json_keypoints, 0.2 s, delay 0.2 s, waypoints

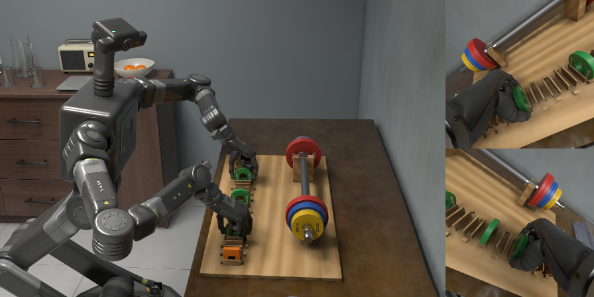R 463 -194 45, 0 14 -99, 100 1 0, 37, tips 15 12 124, 15 84 126, 6 44 70, -10 40 62, -21 39 56. L 460 149 46, 0 -14 -99, -100 -1 0, 39, tips 14 -8 125, 16 -81 125, 6 -43 70, -10 -40 62, -21 -40 56. Base. Camera 615 -1563 951, -12 90 -42, 99 11 -3
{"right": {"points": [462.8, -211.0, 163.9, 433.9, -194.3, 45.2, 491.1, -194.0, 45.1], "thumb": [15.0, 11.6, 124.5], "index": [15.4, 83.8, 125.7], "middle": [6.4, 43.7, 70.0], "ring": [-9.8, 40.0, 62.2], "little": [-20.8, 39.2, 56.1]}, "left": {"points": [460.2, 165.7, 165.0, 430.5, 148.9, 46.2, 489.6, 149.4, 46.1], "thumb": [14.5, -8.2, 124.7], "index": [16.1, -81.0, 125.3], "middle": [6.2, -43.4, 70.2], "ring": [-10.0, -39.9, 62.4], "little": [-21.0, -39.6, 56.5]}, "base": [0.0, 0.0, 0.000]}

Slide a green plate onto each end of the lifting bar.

{"right": {"points": [461.4, -210.8, 174.8, 440.6, -194.4, 55.8, 483.3, -193.7, 56.2], "thumb": [17.2, 44.9, 117.6], "index": [18.2, 51.7, 119.7], "middle": [6.5, 43.7, 65.9], "ring": [-9.7, 40.0, 58.1], "little": [-20.9, 39.8, 53.1]}, "left": {"points": [459.9, 164.5, 178.9, 437.5, 148.1, 60.0, 482.1, 148.7, 59.9], "thumb": [16.7, -40.9, 118.7], "index": [18.8, -49.0, 117.6], "middle": [6.3, -43.5, 65.2], "ring": [-9.9, -40.8, 57.7], "little": [-20.9, -39.7, 53.0]}, "base": [-0.1, 0.3, 0.000]}
